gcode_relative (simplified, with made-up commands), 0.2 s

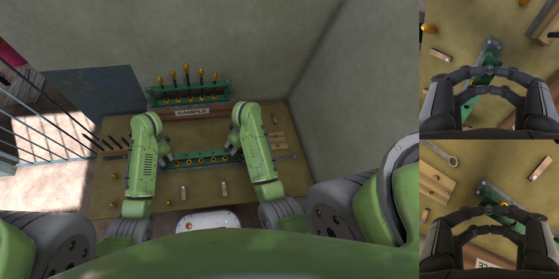R 404 -159 122, 0 0 -100, -58 81 0, 11, tips 19 -13 130, 18 14 130, -18 7 128, -18 -6 128. L 400 149 120, 0 1 -100, 89 45 0, 11, tips 18 14 130, 18 -13 130, -18 -7 128, -18 6 129. Base. Camera 93 -7 878, 43 -5 -90, -11 -99 0

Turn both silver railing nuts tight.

T1 G91 G1 X3.0 Y-6.8 Z0.0 A0.0 B0.0 C-24.0 S0.0
T2 G91 G1 X-7.2 Y-1.4 Z0.0 A0.2 B-0.4 C-22.7 S0.0
T2 M100 (ring) 0.0 1.3 -0.5
